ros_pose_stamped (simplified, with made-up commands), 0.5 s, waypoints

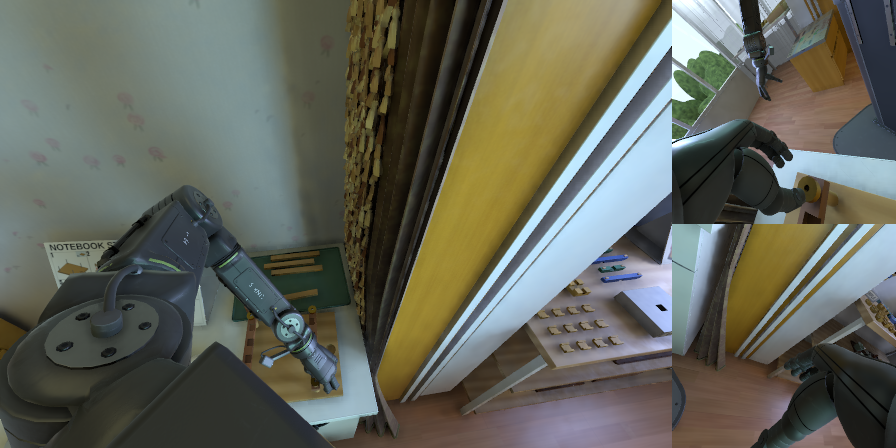R 222 -260 735, -9 -3 -100, 95 29 -10, 81, tips 13 -10 103, 18 89 104, 3 90 105, -11 90 102, -24 88 86. L 255 193 862, 0 0 -100, 0 100 0, 32, tips 12 -17 105, 20 -61 105, 5 -61 105, -8 -34 56, -18 -33 50. Base. Head 35 45. Camera 117 48 1597, 58 41 -70, 58 -81 0
right_pose: {position: {x: 0.2223, y: -0.2599, z: 0.7349}, orientation: {x: -0.593, y: -0.804, z: 0.040, w: 0.028}}
right_gripper: {position: 0.0806}
right_thumb: {thumb_x: 0.0125, thumb_y: -0.0104, thumb_z: 0.1033}
right_index: {index_x: 0.0177, index_y: 0.0890, index_z: 0.1043}
right_middle: {middle_x: 0.0033, middle_y: 0.0896, middle_z: 0.1053}
right_ring: {ring_x: -0.0105, ring_y: 0.0899, ring_z: 0.1022}
right_little: {little_x: -0.0236, little_y: 0.0879, little_z: 0.0857}
left_pose: {position: {x: 0.2549, y: 0.1929, z: 0.8622}, orientation: {x: -0.002, y: -1.000, z: 0.001, w: 0.002}}
left_gripper: {position: 0.0316}
left_thumb: {thumb_x: 0.0124, thumb_y: -0.0171, thumb_z: 0.1047}
left_index: {index_x: 0.0196, index_y: -0.0611, index_z: 0.1054}
left_middle: {middle_x: 0.0053, middle_y: -0.0615, middle_z: 0.1055}
left_ring: {ring_x: -0.0082, ring_y: -0.0338, ring_z: 0.0555}
left_little: {little_x: -0.0180, little_y: -0.0331, little_z: 0.0495}
base: {forward: 0.0000, left: 0.0000, turn_left: 0.000}
head: {pan: 0.619, tilt: 0.779}

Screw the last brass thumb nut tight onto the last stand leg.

right_pose: {position: {x: 0.2225, y: -0.2600, z: 0.7348}, orientation: {x: -0.593, y: -0.804, z: 0.040, w: 0.028}}
left_pose: {position: {x: 0.2510, y: 0.2079, z: 0.8630}, orientation: {x: 0.332, y: -0.943, z: -0.001, w: -0.001}}
left_gripper: {position: 0.0319}
left_thumb: {thumb_x: 0.0126, thumb_y: -0.0174, thumb_z: 0.1047}
left_index: {index_x: 0.0196, index_y: -0.0612, index_z: 0.1054}
left_middle: {middle_x: 0.0053, middle_y: -0.0615, middle_z: 0.1054}
left_ring: {ring_x: -0.0082, ring_y: -0.0338, ring_z: 0.0552}
left_little: {little_x: -0.0177, little_y: -0.0331, little_z: 0.0489}
base: {forward: 0.0000, left: 0.0002, turn_left: 0.000}
head: {pan: 0.617, tilt: 0.779}
